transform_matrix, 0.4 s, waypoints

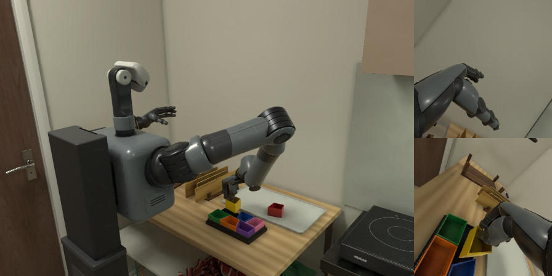R 475 -74 97, 2 6 -100, 23 97 6, 0, tips 17 41 123, 24 55 124, 6 52 124, -14 43 56. L 520 341 388, 49 -87 -8, -84 -44 -32, 96, tips 17 13 122, 29 -106 123, 6 -107 125, -18 -107 121. Base. Camera -517 -899 795, 69 66 -31, 68 -73 -3
right matrix: -0.973 0.231 0.022 0.475 0.232 0.971 0.057 -0.074 -0.008 0.061 -0.998 0.097; gripper: 0.000; thumb: 0.017 0.041 0.123; index: 0.024 0.055 0.124; middle: 0.006 0.052 0.124; ring: -0.014 0.043 0.056
left matrix: -0.239 -0.838 0.491 0.520 -0.222 -0.445 -0.868 0.341 0.945 -0.316 -0.080 0.388; gripper: 0.096; thumb: 0.017 0.013 0.122; index: 0.029 -0.106 0.123; middle: 0.006 -0.107 0.125; ring: -0.018 -0.107 0.121
base: 0.000 0.000 0.000

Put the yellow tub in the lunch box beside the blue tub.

right matrix: -0.987 0.158 0.016 0.470 0.158 0.986 0.059 -0.076 -0.007 0.061 -0.998 0.087; thumb: 0.022 0.074 0.105; index: 0.023 0.037 0.115; middle: 0.006 0.034 0.114; ring: -0.013 0.042 0.056
